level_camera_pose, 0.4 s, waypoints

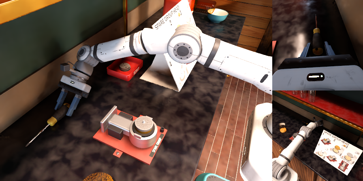R -256 569 546, -38 64 -67, -88 -1 48, 47. Base. Camera 1506, 2 65 76, 100 -2 0
R436642387462564433412499548047 B500500500

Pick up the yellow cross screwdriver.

R436642387462564433412499548000
